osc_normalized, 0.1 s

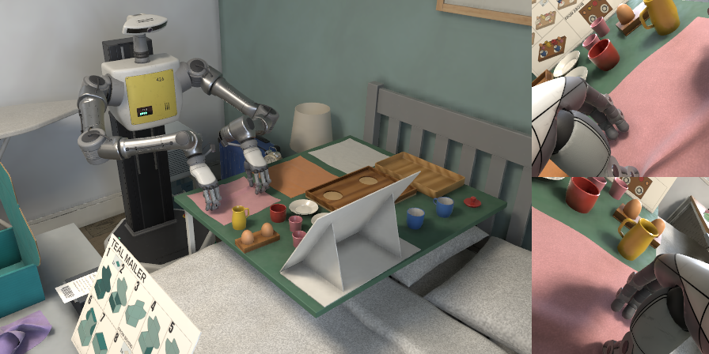R 732 -55 21, 0 0 -100, 100 -4 0, 35, tips 14 25 134, 25 76 135, 6 77 135, -11 77 131. L 722 139 21, -1 0 -100, -100 3 1, 41, tips 14 -23 134, 25 -80 136, 7 -80 136, -11 -80 132. Base. Camera 2192 -778 978, -74 49 -47, 55 83 -1

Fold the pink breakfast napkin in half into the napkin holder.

[0.000, -0.001, 0.014, 0.000, 0.000, 0.000, -0.05, -0.003, -0.020, 0.000, 0.001, 0.027, -0.001, 0.000, 0.022, 0.000, 0.000, 0.023, 0.000, -0.001, -0.001, 0.017, 0.000, 0.000, 0.000, -0.15, -0.003, 0.021, 0.000, 0.001, -0.025, 0.000, 0.000, -0.023, 0.000, 0.000, -0.026, 0.000, 0.000, 0.000, 0.000]
